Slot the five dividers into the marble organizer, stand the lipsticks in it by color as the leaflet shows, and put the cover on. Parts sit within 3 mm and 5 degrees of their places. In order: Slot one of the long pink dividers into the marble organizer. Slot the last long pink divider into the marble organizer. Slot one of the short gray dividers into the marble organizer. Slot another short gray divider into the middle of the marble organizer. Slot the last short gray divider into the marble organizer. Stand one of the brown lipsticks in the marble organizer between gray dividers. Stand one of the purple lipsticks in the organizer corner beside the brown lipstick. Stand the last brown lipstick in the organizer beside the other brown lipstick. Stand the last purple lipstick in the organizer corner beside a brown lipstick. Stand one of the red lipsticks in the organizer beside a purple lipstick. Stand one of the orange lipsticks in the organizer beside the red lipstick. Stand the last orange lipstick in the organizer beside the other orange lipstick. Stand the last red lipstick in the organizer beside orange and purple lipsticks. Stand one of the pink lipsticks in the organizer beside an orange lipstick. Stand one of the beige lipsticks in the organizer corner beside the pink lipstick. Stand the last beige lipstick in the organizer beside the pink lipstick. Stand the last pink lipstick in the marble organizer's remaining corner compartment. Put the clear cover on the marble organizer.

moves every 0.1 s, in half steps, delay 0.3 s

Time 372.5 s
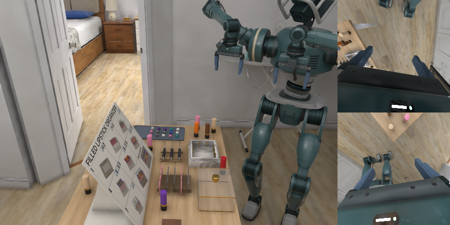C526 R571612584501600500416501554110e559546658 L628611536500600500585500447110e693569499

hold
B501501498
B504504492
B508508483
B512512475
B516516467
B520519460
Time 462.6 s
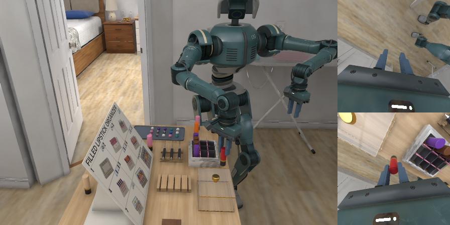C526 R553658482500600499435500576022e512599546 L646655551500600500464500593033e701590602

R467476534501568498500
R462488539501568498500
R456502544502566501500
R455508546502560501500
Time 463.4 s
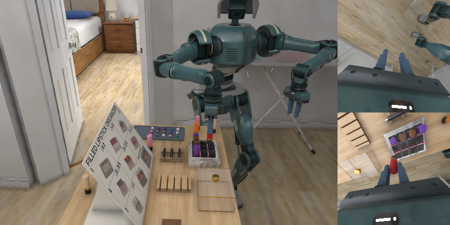C526 R539644496500600500523500597022e492594555 L646655551500600500464500593033e701590603

hold
hold
hold
hold
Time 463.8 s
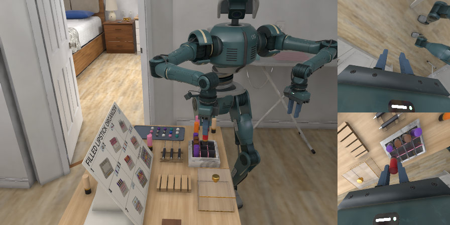C526 R536648499500600500531500595022e489595557 L646655551500600500464500593033e701590603

hold
R499522502
R499546502
R499572502e503514499
R500584500
R500572500
R500552500
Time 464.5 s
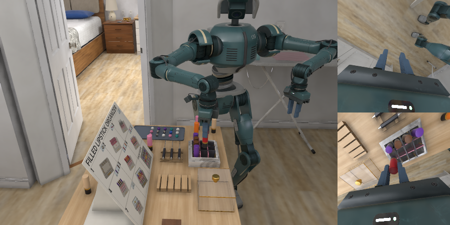C526 R536653499499600500531500595022e489597558 L646655551500600500464500593033e701590603

R500528500
R500512500500500500511
hold
hold
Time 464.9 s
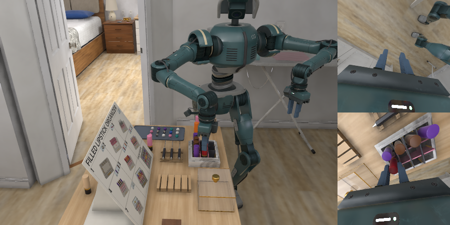C526 R536668499499600500531500595022e490601557 L646655551500600500464500593033e701590602

hold
hold
hold
R500478500
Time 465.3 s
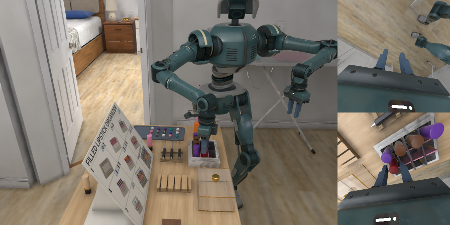C526 R536669499499600500531500595033e490602557 L646655551500600500464500593033e701590603

R497456503500502500500
R480436518500506500500
R456430534500512500509
R432446554500520500500
R415470569502530501500
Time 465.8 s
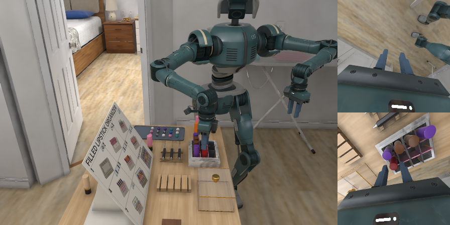C526 R536663500499600500532500595033e489600558 L646655551500600500464500593033e700590602

R406490576503538499500
R406498576501542498500
R406500576500546500500
R406502576502548501500
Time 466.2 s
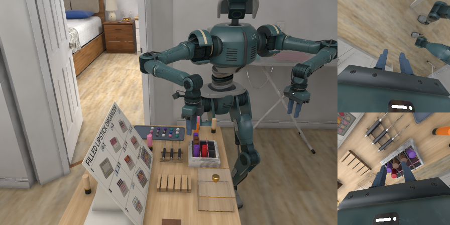C526 R520653512499600500548500588042e476595569 L646655551500600500464500593033e701590603

R406502576502550501500
R406502576500554500500
R406500576500554500500e478472606
R407500574501554498500e487480599
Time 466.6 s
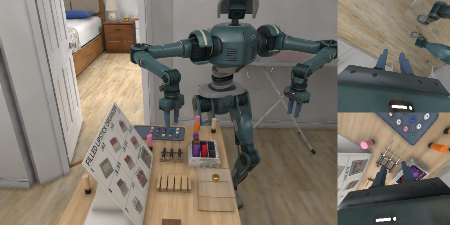C526 R499653529500600500576500566042e463589591 L646655551500600500464500593033e701590603

R407500574501552498500
R406502576502552501500
R406502576502550501500
R407500574500548500500e512486581
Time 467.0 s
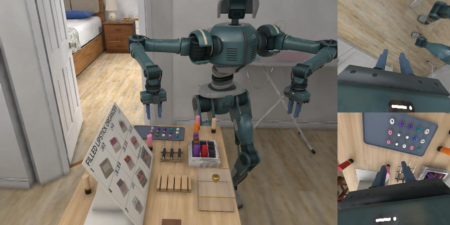C526 R479653545500600500595500530042e458583614 L646655551500600500464500593033e701590603

R407500574500544500500
R408502572500538500500
R408512570500532500500
R417522565500528500500e511504537
